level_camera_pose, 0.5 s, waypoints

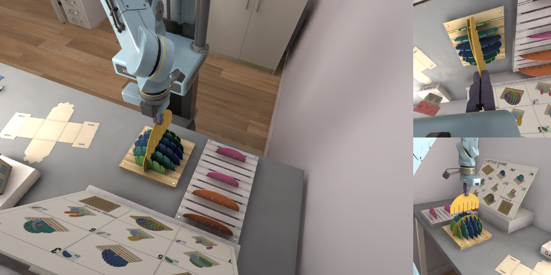R -79 454 356, 1 100 0, 94 -1 -34, 1. Camera 1447, 9 82 56, 99 -11 0
R480614339501600500594499466001

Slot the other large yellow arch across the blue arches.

R481625339499600500594501466000
